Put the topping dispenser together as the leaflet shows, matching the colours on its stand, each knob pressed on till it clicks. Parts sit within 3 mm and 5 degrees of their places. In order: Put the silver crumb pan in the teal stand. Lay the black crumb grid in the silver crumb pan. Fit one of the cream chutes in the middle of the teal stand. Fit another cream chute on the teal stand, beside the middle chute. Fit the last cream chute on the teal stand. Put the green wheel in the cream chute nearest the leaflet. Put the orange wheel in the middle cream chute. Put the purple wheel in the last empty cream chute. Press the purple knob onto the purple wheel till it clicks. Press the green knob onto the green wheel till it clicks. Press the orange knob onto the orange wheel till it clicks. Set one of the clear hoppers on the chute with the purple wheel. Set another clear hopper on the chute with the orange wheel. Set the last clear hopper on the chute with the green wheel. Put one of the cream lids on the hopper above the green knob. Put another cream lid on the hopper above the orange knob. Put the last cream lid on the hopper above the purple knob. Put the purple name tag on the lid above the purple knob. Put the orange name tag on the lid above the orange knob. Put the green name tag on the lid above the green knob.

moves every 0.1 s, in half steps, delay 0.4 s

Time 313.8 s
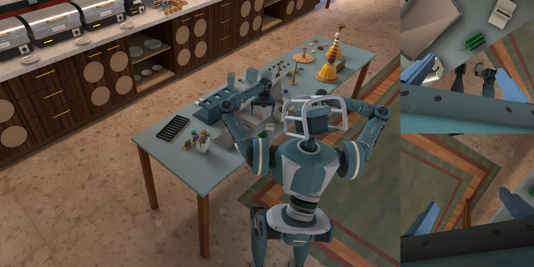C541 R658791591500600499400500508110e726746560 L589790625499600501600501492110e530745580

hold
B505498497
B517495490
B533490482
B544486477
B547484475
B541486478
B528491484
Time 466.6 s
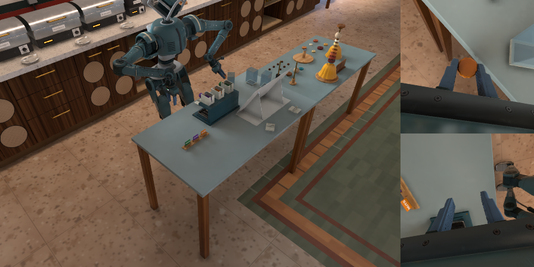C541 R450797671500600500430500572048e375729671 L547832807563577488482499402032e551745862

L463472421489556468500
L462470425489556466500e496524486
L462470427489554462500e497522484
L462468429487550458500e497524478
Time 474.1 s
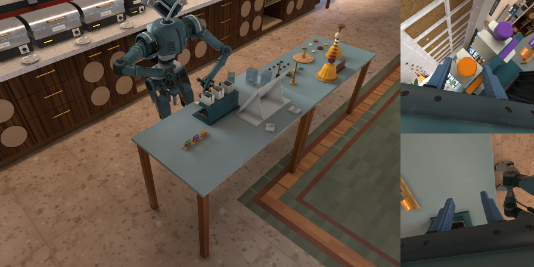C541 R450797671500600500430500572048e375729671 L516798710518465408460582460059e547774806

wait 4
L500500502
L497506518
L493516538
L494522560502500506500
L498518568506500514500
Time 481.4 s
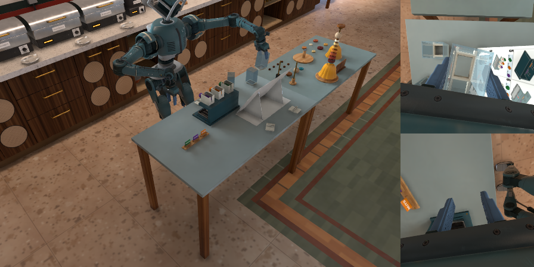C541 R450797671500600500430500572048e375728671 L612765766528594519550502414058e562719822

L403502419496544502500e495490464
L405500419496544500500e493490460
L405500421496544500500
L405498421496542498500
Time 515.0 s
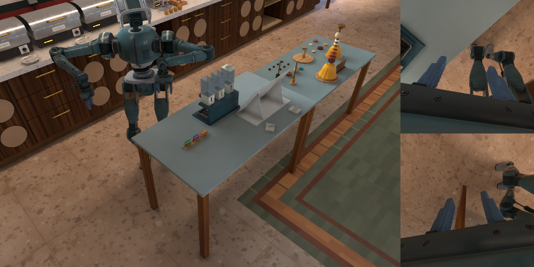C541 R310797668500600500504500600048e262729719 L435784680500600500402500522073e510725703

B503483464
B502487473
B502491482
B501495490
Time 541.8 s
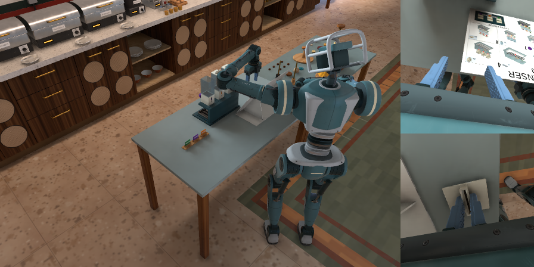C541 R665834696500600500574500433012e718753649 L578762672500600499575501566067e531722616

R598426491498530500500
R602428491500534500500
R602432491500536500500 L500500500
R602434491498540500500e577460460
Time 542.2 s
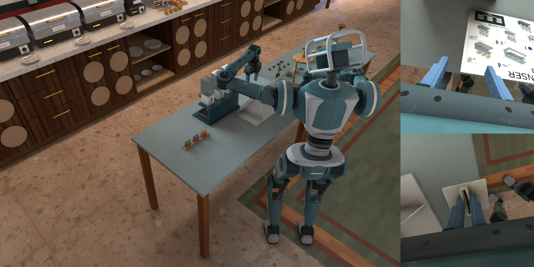C541 R678819695500600501567501426012e731743650 L578762672500600499575501566067e531722616

R600436491498542500500e571462458
R598436491500542500500e563464454
R600438491500544500500 Le500494498
R600438491498546500500
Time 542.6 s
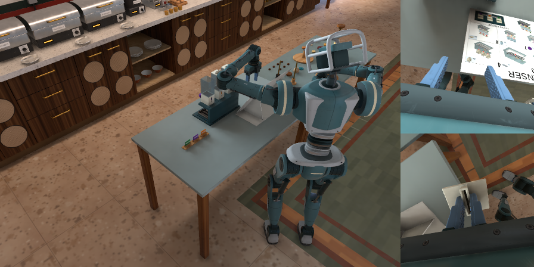C541 R700803693500600501546501411012e752734643 L578762672500600499575501566067e531722616

R600438491498546500500
R600442491500544500500
R600440493500546500500
R600442491498546500500
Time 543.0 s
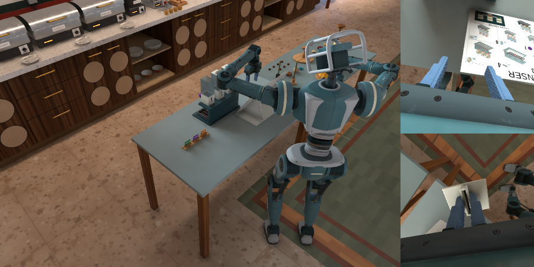C541 R721789691500600501514501401012e766726633 L578762672500600499575501566067e531722616

R600442491500544498500
R602440491500542498500
R602440491500542500500e515480474
R604440491500542500500e511478476
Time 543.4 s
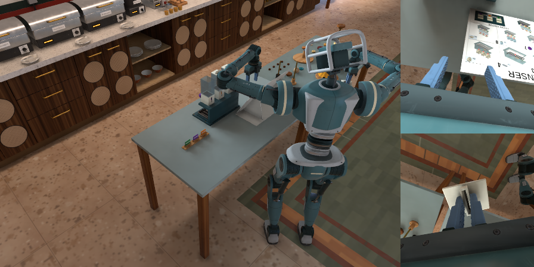C541 R743776690499600500479500402012e775722622 L578762672500600499575501566067e531721616

R604440491500538500500e506478486
R604440491500534500500
R604440491500532498500
R604442491500528498500
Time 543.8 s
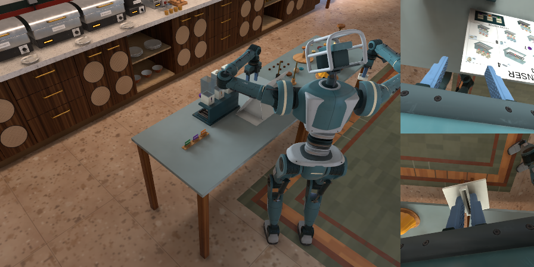C541 R765763688499600501449500414012e780719615 L578762672500600499575501566067e531721616

R596446491500522498500
R578456494500514498500
R556468496498508498500
R528482499
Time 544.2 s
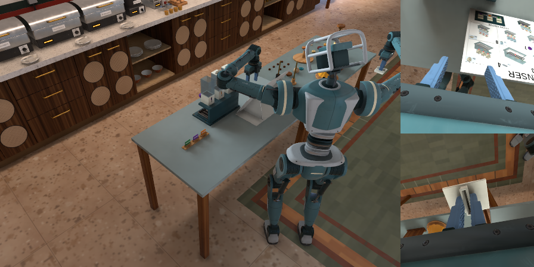C541 R788750686499600501429500430012e781715612 L578762672500600499575501566067e531721616

R508496502500500498500
hold
hold
R498500500
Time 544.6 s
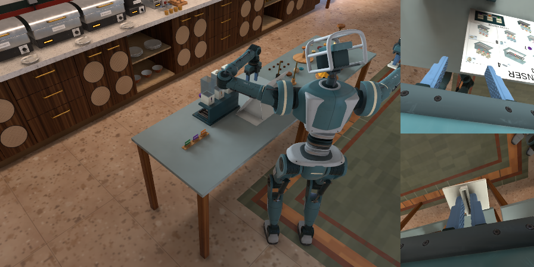C541 R803741684499600500422499437012e776711618 L578762672500600499575501566067e531721616

B500500503
B500501509
B500502516
B500503523
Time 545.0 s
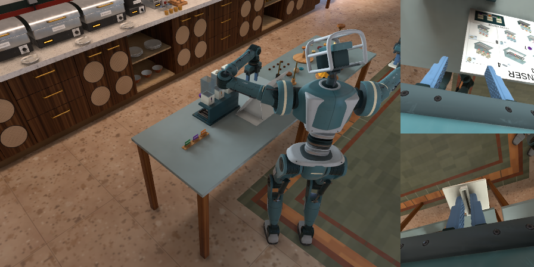C541 R803741685500600500422500437012e775710618 L578762672500600499575501566067e531721616

B500503529
B500504535
B500505540
B500506546
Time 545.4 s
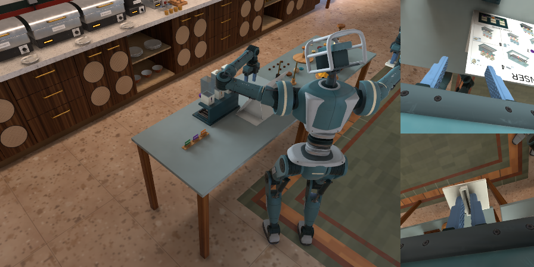C541 R799741689500600500424500434012e774710621 L574762669500600499573501569067e529721613

B500506551
B499506557
B499507562
B499508566
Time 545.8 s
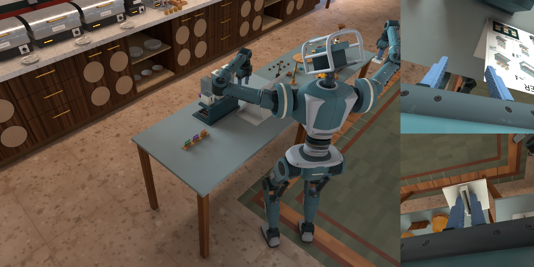C541 R782741705500600500432500426012e766710633 L561762659500600499564501576067e523721600

B500508569
B500509574
B499509577
B499509579
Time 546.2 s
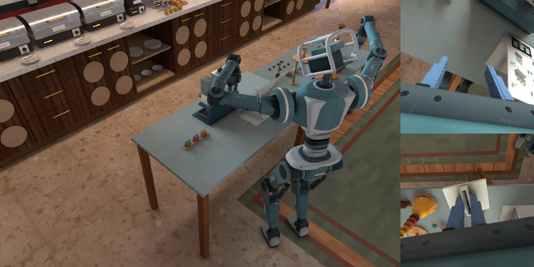C541 R753741725500600500446500416012e750710651 L543762641500600499550501587067e517721576

B499509581
B499510583
B499510585
B499510585
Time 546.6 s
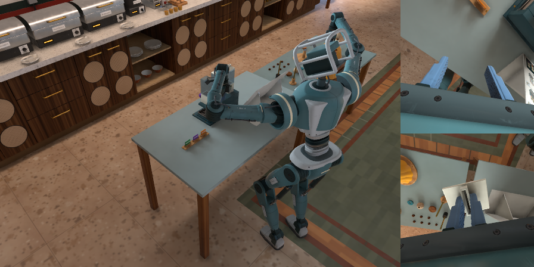C541 R711741742500600500467500406012e725710669 L525762613500600499529501596067e514721545

B500510585
B500510584
B499510583
B499509582
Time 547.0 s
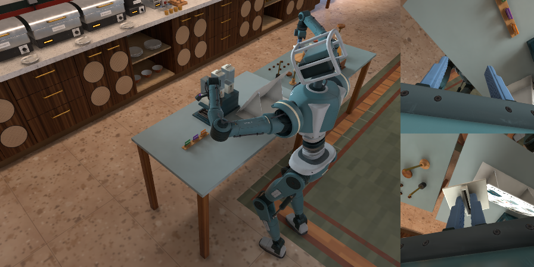C541 R660741750500600500492500400012e693710683 L513762578500600499504501600067e519721510

B499509581
B499509579
B499509575
B500508571
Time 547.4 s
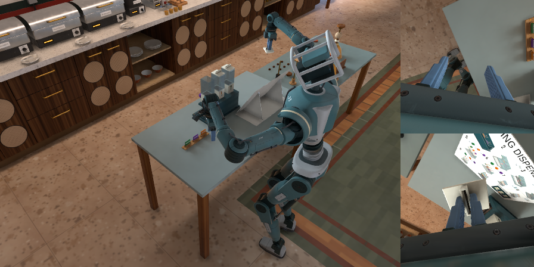C541 R609741744500600500517500401012e658710688 L510762542500600499479501598067e534721477

B500508567
B499508563
B499507559
B500506555
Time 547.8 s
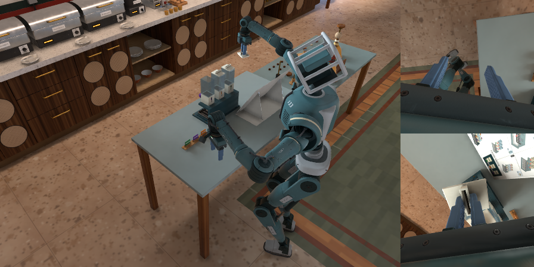C541 R565741728500600500540500408012e625710685 L516762508500600500456501590067e555721450

B500505550
B500505544
B500505537
B500504531
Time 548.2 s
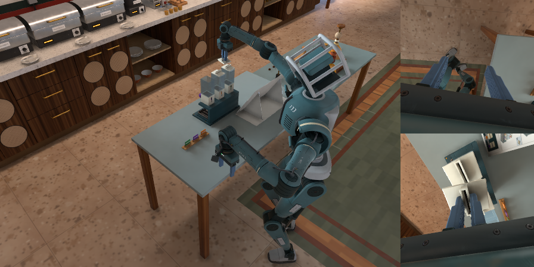C541 R533741708500600500556500417012e600710676 L527762482501600500440501580067e576721432

B500503525
B500502519
B500501513
hold
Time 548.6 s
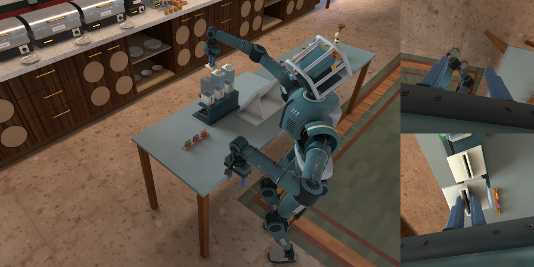C541 R514741691500600500566500425012e583710667 L536762467501600500431501572067e592721423

hold
hold
hold
hold
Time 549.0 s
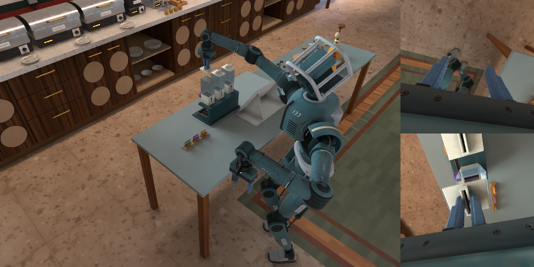C541 R507741684500600500570500429012e576710663 L541762461501600500427501568067e600721419

R504522492
R506546486
R508552486
R506542486
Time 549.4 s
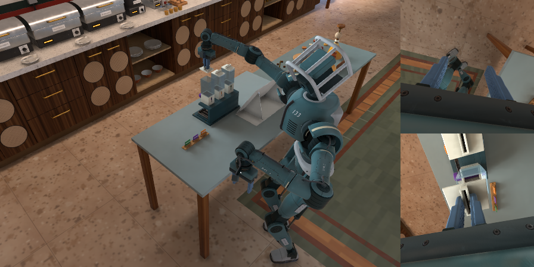C541 R507741684500600500570500428012e575710663 L541762461501600500427501568067e600721419

R504524490
R502508496
hold
hold
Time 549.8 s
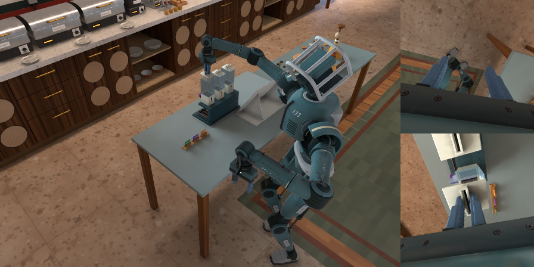C541 R508750682500600500570500428012e579715667 L541762461501600500427501568067e600721419

hold
R498508502
R498516504500500498500
R500520502
R500518500
R500514500
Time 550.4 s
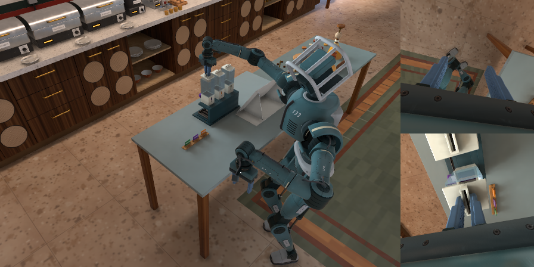C541 R508752681500600500570500428012e581716669 L541762461501600500427501568067e600721419

R498512500
R498508500
R500504500
hold
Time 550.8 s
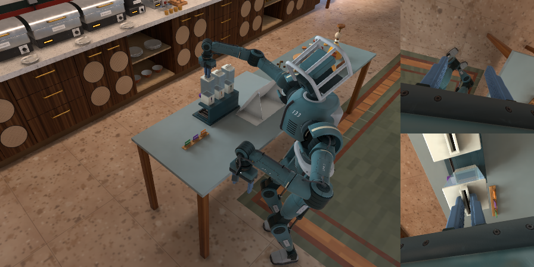C541 R508756681501600500570499429012e581718669 L541762461501600500427501568067e600721419

hold
R500500500500500500515
hold
hold
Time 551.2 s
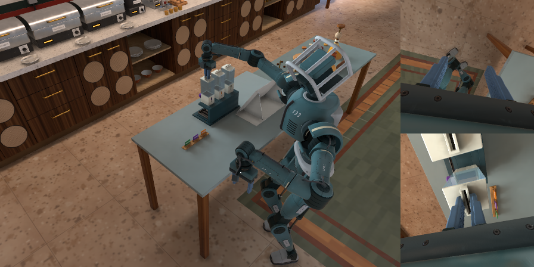C541 R508758681501600500570499428012e581718669 L541762461501600500427501568067e600721419

hold
R500496500
R500476498
R496454490
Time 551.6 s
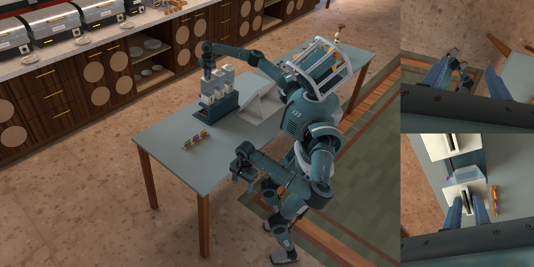C541 R508758681501600500570499428025e581718669 L541762461501600500427501568067e600721419

R485446462
R476448429e475470475
R467462403
R460478389
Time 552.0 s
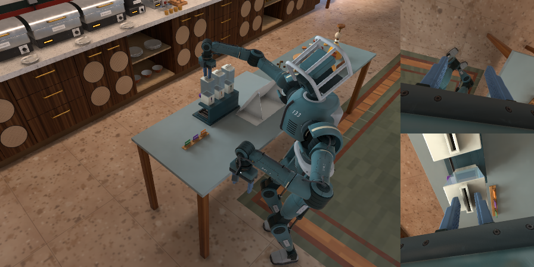C541 R508754681501600500570499428027e580718669 L541762461501600500427501568067e600721419

R458494383498500500500
R458504383
R462526389e463500459
R465548397
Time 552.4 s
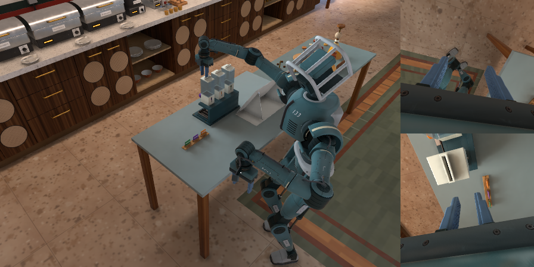C541 R502745664501600500570500429027e575712663 L541762461501600500427501568067e600721419

R469576415500500502500
R474596431
R482608447
R487614458e486546490
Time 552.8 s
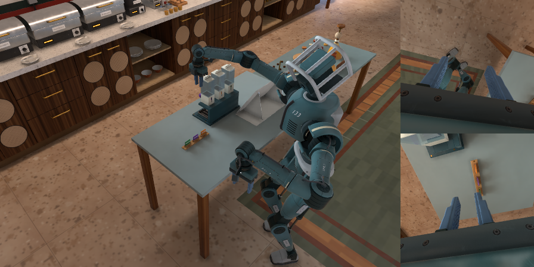C541 R494748639501600500570499428027e566712654 L541762461501600500427501568067e600721419

R491620470e490546492
R493622476e490550490
R495622484e494552490
R496622488e491556484
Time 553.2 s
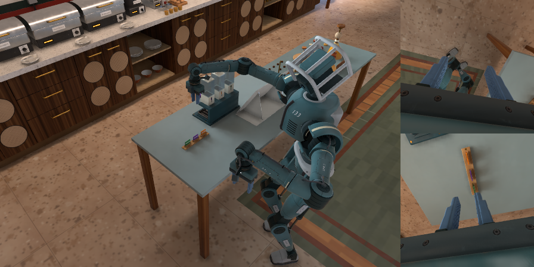C541 R489769625500600500570500428027e561720650 L541762461501600500427501568067e600721419

R498618492e489554480
R500610496e493550480
R500588498
R500562500
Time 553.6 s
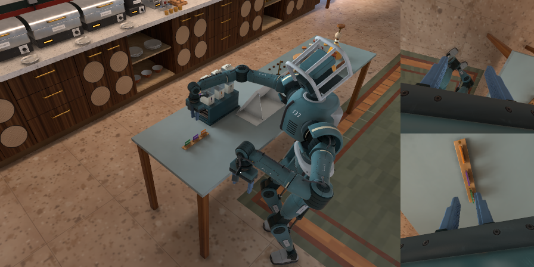C541 R488796620500600500570500428027e558730647 L541762461501600500427501568067e600721419

R500532500
hold
hold
R500498500
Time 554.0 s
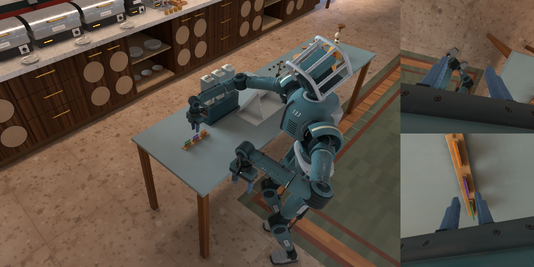C541 R488817619500600499570499428027e557741643 L540762461501600500427501568067e600721419

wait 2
R498524502502498500500
R498550504
R500558502
R500548502
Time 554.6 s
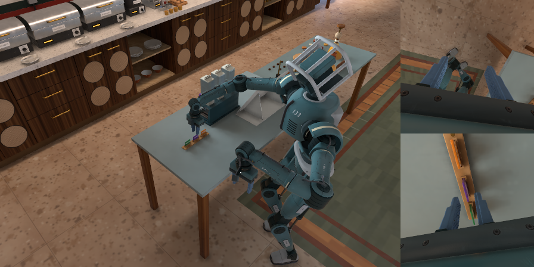C541 R488820619500600499570499428027e557744642 L541762461501600500427501568067e600721419

R500528500
hold
hold
hold
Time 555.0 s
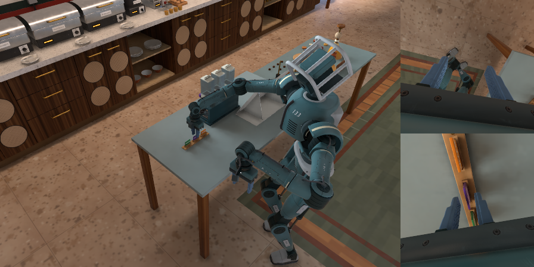C541 R487828620500600500570500429027e556748638 L540762461501600500427501568067e600721419

hold
R500500500500500500473
hold
hold
hold
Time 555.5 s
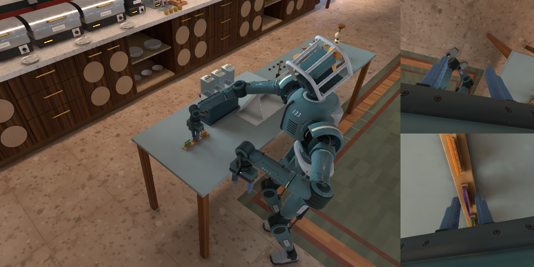C541 R487832620500600500570500429027e556750637 L541762461501600500427501568067e600721419

hold
hold
R500496500
R500478500
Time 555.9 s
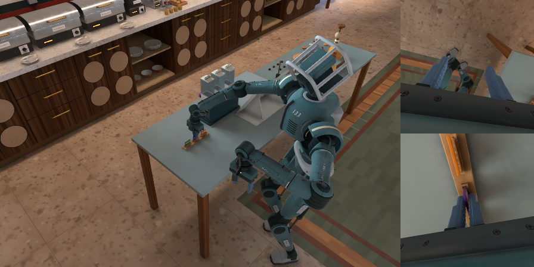C541 R487832620500600500570500429004e556750637 L541762461501600500427501568067e600721419

R500454500
R500428502e503456528
R500406502e503444530
R502390506
